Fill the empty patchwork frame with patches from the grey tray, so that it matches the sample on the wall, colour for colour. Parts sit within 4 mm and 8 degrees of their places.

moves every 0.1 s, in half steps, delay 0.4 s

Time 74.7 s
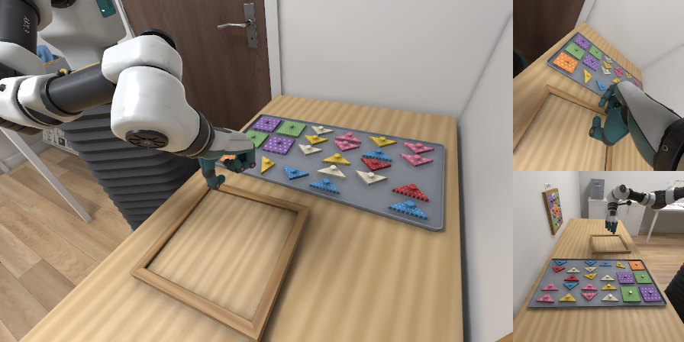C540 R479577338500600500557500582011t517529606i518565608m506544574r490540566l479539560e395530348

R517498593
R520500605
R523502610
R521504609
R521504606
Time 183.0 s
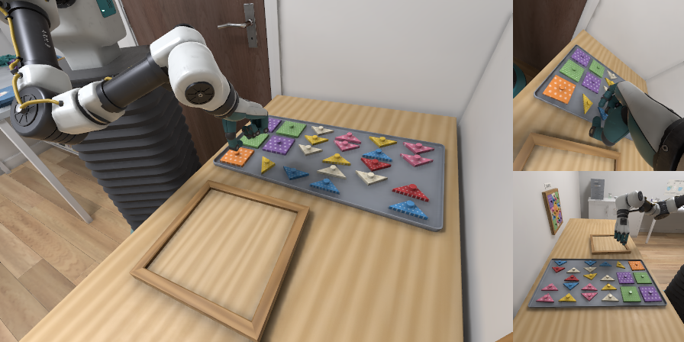C540 R486579371500600500557500582011t517529606i518565608m506544574r490540566l479539560e397545358

R518516606
R520520605
R520524607
R520528602
R520534599
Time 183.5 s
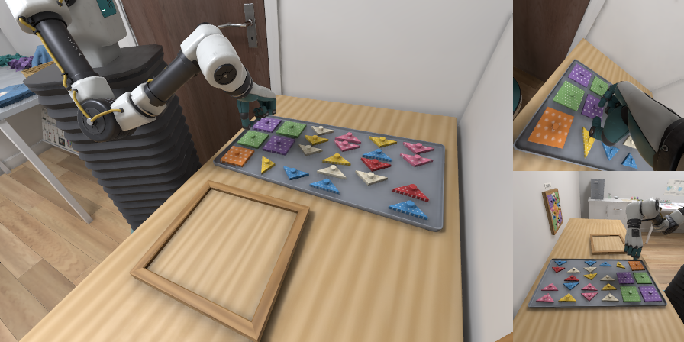C540 R492583398500600500557500582011t517529606i518565608m506544574r490540566l479539560e405560381

R518540598
R514546582
R510546564
R506542537
R501536521
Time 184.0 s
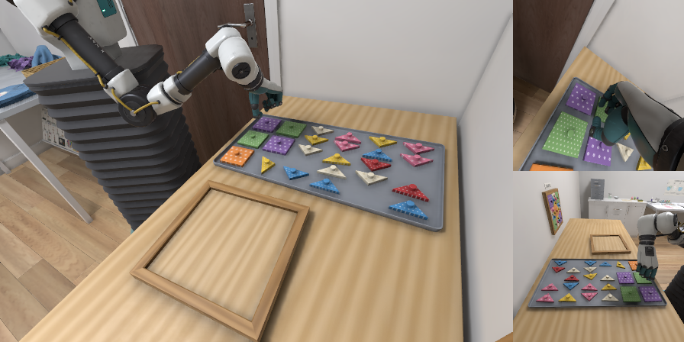C540 R497591423500600500557500582011t517529606i518565608m506544574r490540566l479539560e412567411

R500520508
R499506504
hold
hold
R499492501
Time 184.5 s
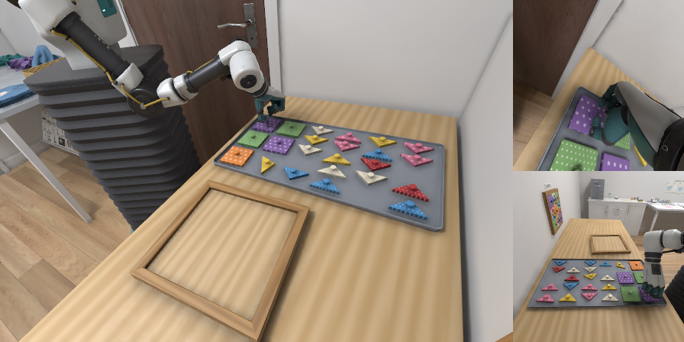C540 R499602435500600500557500582011t517529606i518565608m506544574r490540566l479539560e412567425

R499486501
R499466501
R497444500
R499428496
R496426487
R492422463
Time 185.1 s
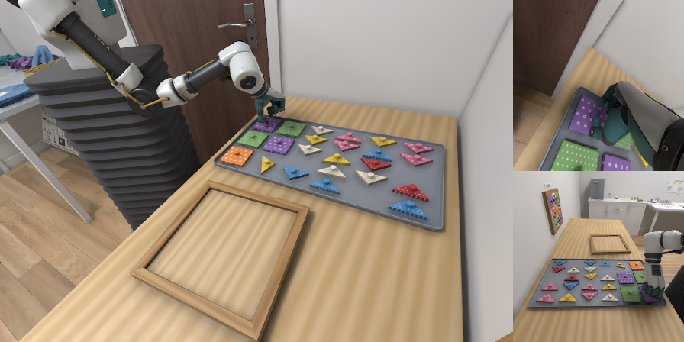C540 R499602435500600500557500582011t517529606i518565608m506544574r490540566l479539560e411567425

R486426441
R480442418
R477462401
R475484395
R476492391
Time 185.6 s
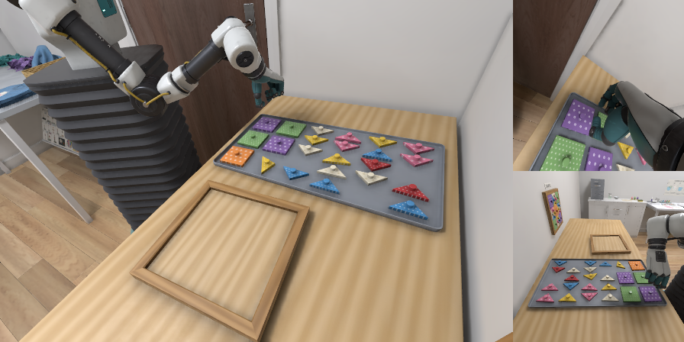C540 R499586432500600500557500582011t517529606i518565608m506544574r490540566l479539560e415566423

R476496394
R476496394
R475498395
R476498394
R476498394
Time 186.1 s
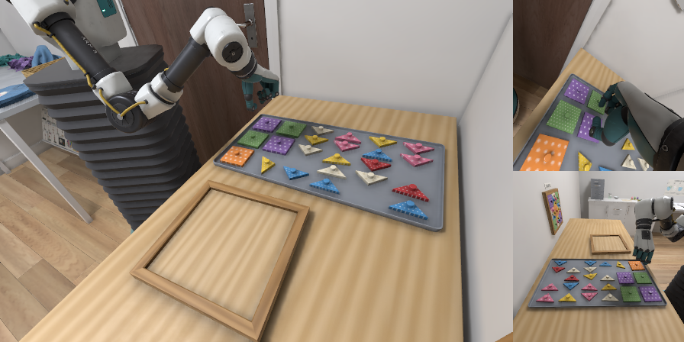C540 R494578407500600500557500582011t517529606i518565608m506544574r490540566l479539560e411563394

R477496393
R476496394
R476496394
R476496394
R476496397
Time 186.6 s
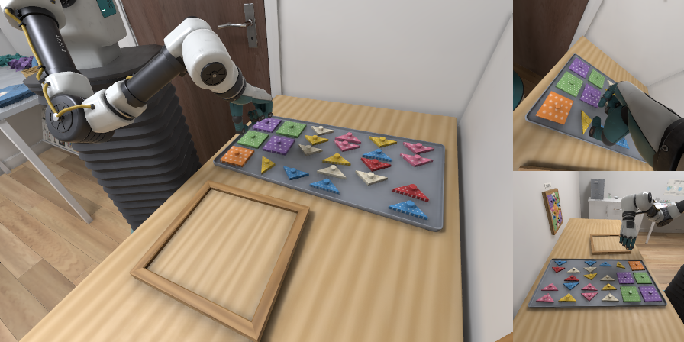C540 R488578380500600500557500582011t517529606i518565608m506544574r490540566l479539560e400551365

R479496405
R480496418
R484496439
R489498458
R493496479
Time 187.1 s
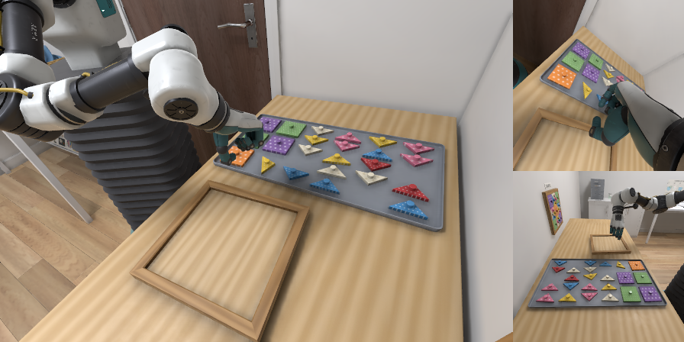C540 R482578352500600500557500582011t517529606i518565608m506544574r490540566l479539560e394536350

hold
hold
hold
R504498530
R511498559
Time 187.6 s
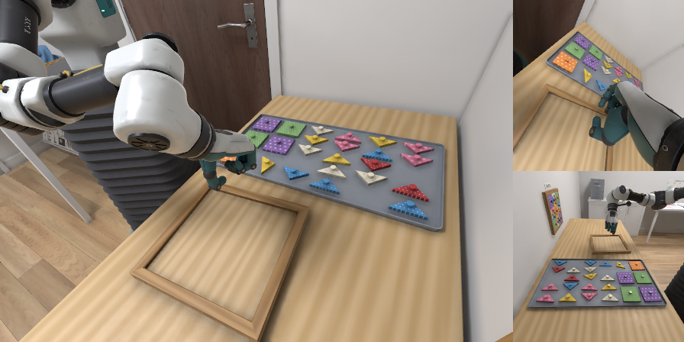C540 R479578337500600500557500582011t517529606i518565608m506544574r490540566l479539560e395531348

R517498588
R518498600
R520502607
R520502607
R521504609
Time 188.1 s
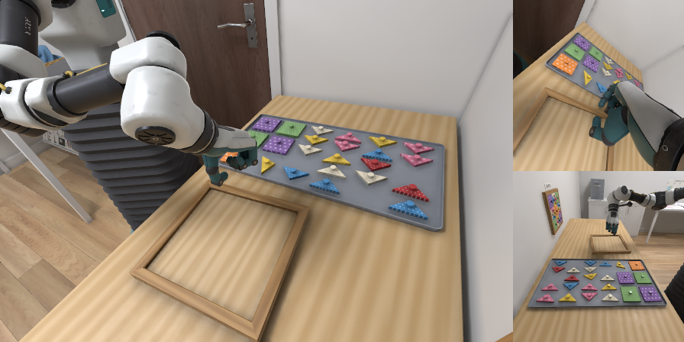C540 R480578342500600500557500582011t517529606i518565608m506544574r490540566l479539560e394532348

R521506609
R521508609
R520510607
R520512607
R521514606
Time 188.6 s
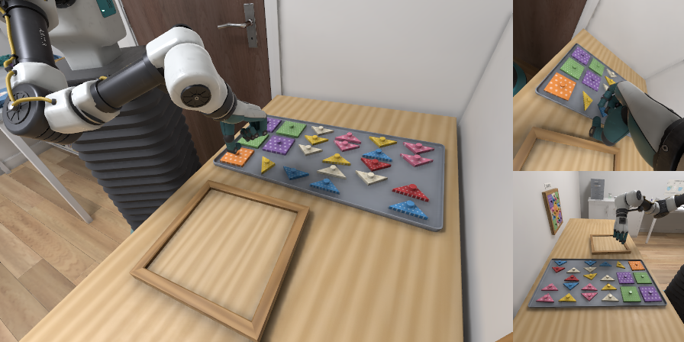C540 R485579368500600500557500582011t517529606i518565608m506544574r490540566l479539560e396545358

R521516606
R520520607
R518524603
R518530606
R518534600
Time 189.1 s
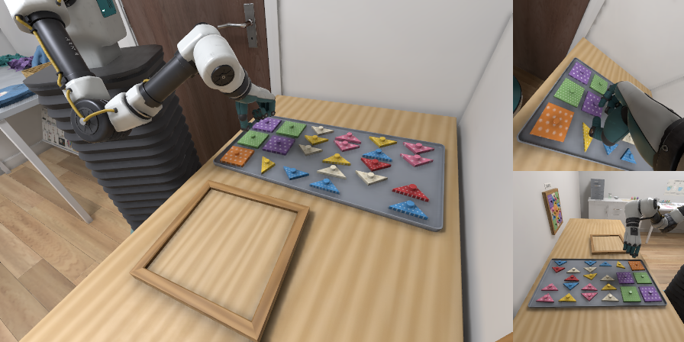C540 R491583395500600500557500582011t517529606i518565608m506544574r490540566l479539560e405560381

R517540596
R514546582
R511546562
R506542540
R501534521
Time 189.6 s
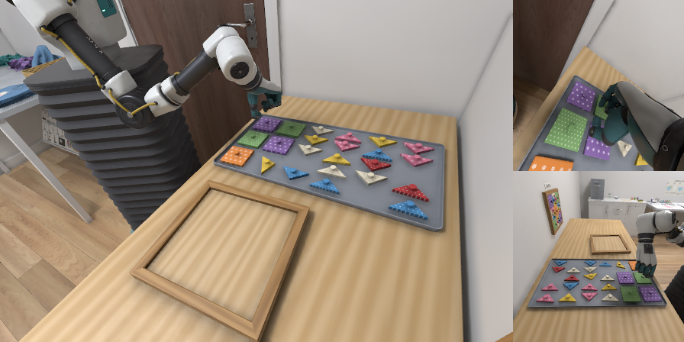C540 R496590421500600500557500582011t517529606i518565608m506544574r490540566l479539560e411567411

R500520508
hold
R499498501
hold
hold
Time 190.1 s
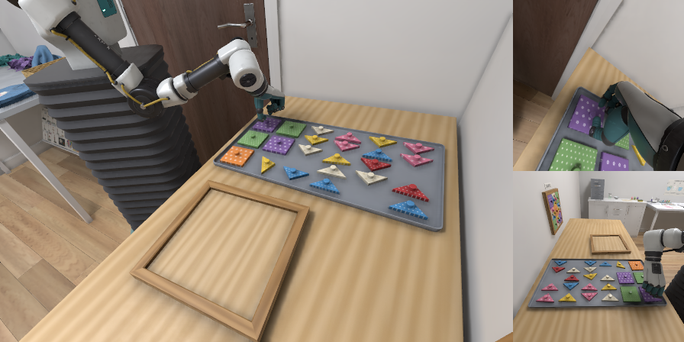C540 R499601435499600500557500582011t517529606i518565608m506544574r490540566l479539560e411567425

R499492501
R499486501
R499466501
R499444501
R499428496
R494426486
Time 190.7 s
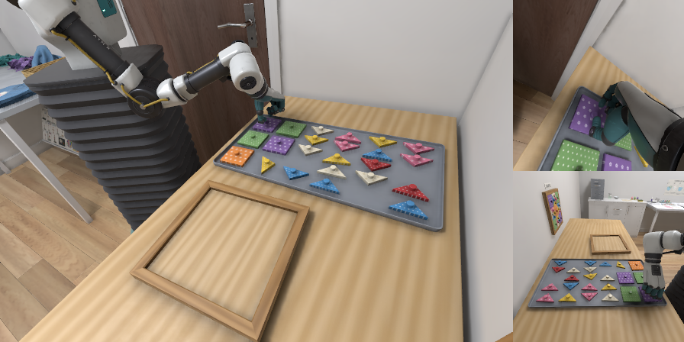C540 R499602435500600500557500582011t517529606i518565608m506544574r490540566l479539560e411567425

R492422463
R486424441
R482440417
R477464404
R475484395
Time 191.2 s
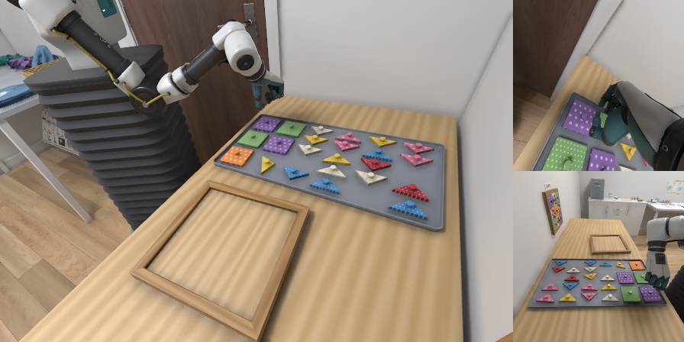C540 R499588433500600500557500582011t517529606i518565608m506544574r490540566l479539560e414566425

R475492393
R476496394
R476496394
R475498393
R475498393
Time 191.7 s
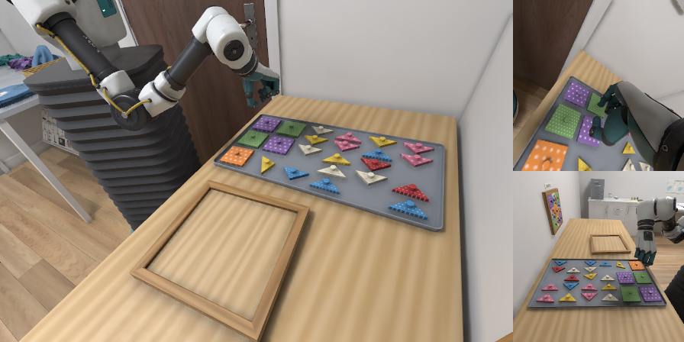C540 R494578410500600500557500582011t517529606i518565608m506544574r490540566l479539560e413564401

R476498394
R476496391
R476496394
R476496391
R476496394
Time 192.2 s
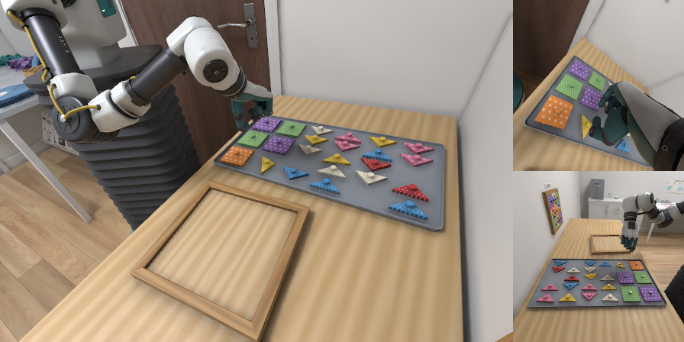C540 R488578383500600500557500582011t517529606i518565608m506544574r490540566l479539560e402554370

R477496395
R479496405
R482496419
R484496439
R489498458
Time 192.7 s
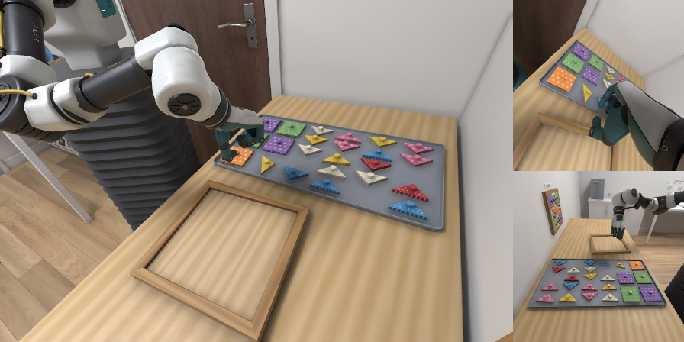C540 R482578355500600500557500582011t517529606i518565608m506544574r490540566l479539560e394538352

R492496477
hold
hold
hold
R504498530
